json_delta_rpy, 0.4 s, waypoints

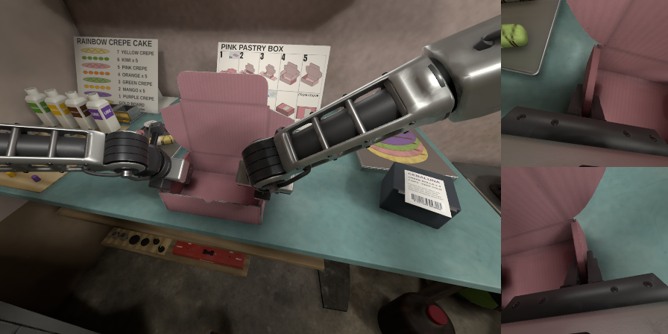R 453 40 39, 57 4 -82, 0 -100 -5, 11. L 452 264 23, 56 -1 -83, -1 -100 1, 9. Base. Camera 122 15 389, 74 14 -66, 18 -98 0

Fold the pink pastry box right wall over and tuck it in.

{"right": {"position": {"x": 2.0, "y": 0.4, "z": -2.0}, "rotation": {"roll": -1.8, "pitch": 0.0, "yaw": 0.4}, "grip": 0.06}, "left": {"position": {"x": -0.2, "y": 2.1, "z": -7.8}, "rotation": {"roll": 0.3, "pitch": 0.0, "yaw": 0.1}, "grip": 0.00}, "base": {"forward": 0.0, "left": -0.1, "turn_left": 0.0}}
